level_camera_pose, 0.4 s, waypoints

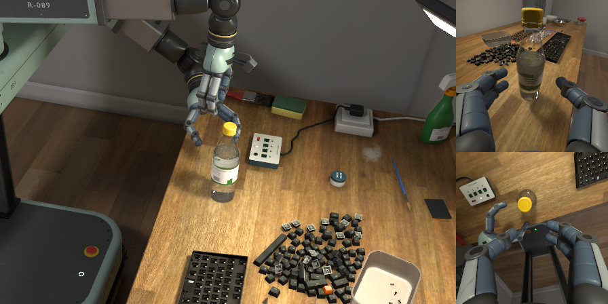R 43 749 1145, 0 100 0, -41 0 -91, 46, tips 0 -32 145, 12 31 146, -12 31 146. L 56 893 1202, 31 34 -89, -94 1 -33, 79, tips 0 48 145, 12 -47 146, -12 -47 146. Camera 1027, 6 61 79, 100 -9 0
R511687536500600500459500409046t500500500i500500500m500500500 L514723551531534411406501467079t500500500i500500500m500500500

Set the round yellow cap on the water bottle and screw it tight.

R504685537500600500459499409046 L512721556531534411406501467079
